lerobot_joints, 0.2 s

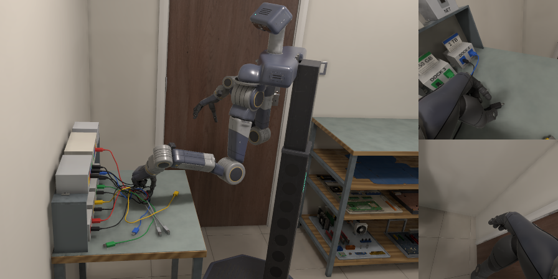R joints 27 5 -3 128 14 -98 -17, 390 -279 134, 0 0 -100, 100 0 0, 96, tips 15 -12 123, 21 106 124, 4 106 125, -13 107 122, -28 104 102. L joints 67 18 -21 88 47 -93 -40, 409 379 36, -5 -33 -94, -99 15 0, 11, tips 15 -29 125, 15 -65 125, 6 -44 75, -10 -40 66, -21 -39 60. Torso joints 661. Base. Camera -224 1760 834, 26 -90 -36, -95 -30 8
{"right_j1.pos": 26.8, "right_j2.pos": 5.2, "right_j3.pos": -3.4, "right_j4.pos": 128.1, "right_j5.pos": 14.4, "right_j6.pos": -98.2, "right_j7.pos": -16.7, "right_grip.pos": 100, "right_thumb_x.pos": 14.9, "right_thumb_y.pos": -12.0, "right_thumb_z.pos": 123.1, "right_index_x.pos": 21.1, "right_index_y.pos": 105.7, "right_index_z.pos": 124.2, "right_middle_x.pos": 4.0, "right_middle_y.pos": 106.3, "right_middle_z.pos": 125.3, "right_ring_x.pos": -12.5, "right_ring_y.pos": 106.7, "right_ring_z.pos": 121.6, "right_little_x.pos": -28.2, "right_little_y.pos": 104.4, "right_little_z.pos": 102.2, "left_j1.pos": 66.7, "left_j2.pos": 17.7, "left_j3.pos": -21.5, "left_j4.pos": 88.5, "left_j5.pos": 46.7, "left_j6.pos": -92.8, "left_j7.pos": -40.0, "left_grip.pos": 11, "left_thumb_x.pos": 15.3, "left_thumb_y.pos": -28.7, "left_thumb_z.pos": 124.5, "left_index_x.pos": 15.5, "left_index_y.pos": -64.7, "left_index_z.pos": 125.2, "left_middle_x.pos": 6.5, "left_middle_y.pos": -44.0, "left_middle_z.pos": 74.7, "left_ring_x.pos": -9.6, "left_ring_y.pos": -40.4, "left_ring_z.pos": 66.3, "left_little_x.pos": -21.4, "left_little_y.pos": -38.8, "left_little_z.pos": 59.7, "t1.pos": 660.9, "forward.pos": 0.0, "left.pos": 0.0, "turn_left.pos": 0.0}

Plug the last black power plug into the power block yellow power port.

{"right_j1.pos": 26.8, "right_j2.pos": 5.2, "right_j3.pos": -3.4, "right_j4.pos": 128.1, "right_j5.pos": 14.4, "right_j6.pos": -98.2, "right_j7.pos": -16.7, "right_grip.pos": 100, "right_thumb_x.pos": 14.9, "right_thumb_y.pos": -12.0, "right_thumb_z.pos": 123.1, "right_index_x.pos": 21.1, "right_index_y.pos": 105.6, "right_index_z.pos": 124.3, "right_middle_x.pos": 3.9, "right_middle_y.pos": 106.3, "right_middle_z.pos": 125.3, "right_ring_x.pos": -12.6, "right_ring_y.pos": 106.7, "right_ring_z.pos": 121.6, "right_little_x.pos": -28.2, "right_little_y.pos": 104.3, "right_little_z.pos": 102.2, "left_j1.pos": 66.5, "left_j2.pos": 19.2, "left_j3.pos": -21.4, "left_j4.pos": 85.2, "left_j5.pos": 48.3, "left_j6.pos": -93.9, "left_j7.pos": -41.6, "left_grip.pos": 11, "left_thumb_x.pos": 15.3, "left_thumb_y.pos": -29.1, "left_thumb_z.pos": 124.5, "left_index_x.pos": 15.1, "left_index_y.pos": -64.5, "left_index_z.pos": 125.1, "left_middle_x.pos": 6.4, "left_middle_y.pos": -43.9, "left_middle_z.pos": 74.7, "left_ring_x.pos": -9.8, "left_ring_y.pos": -40.5, "left_ring_z.pos": 66.1, "left_little_x.pos": -21.0, "left_little_y.pos": -38.9, "left_little_z.pos": 59.2, "t1.pos": 660.9, "forward.pos": 0.0, "left.pos": 0.0, "turn_left.pos": 0.0}
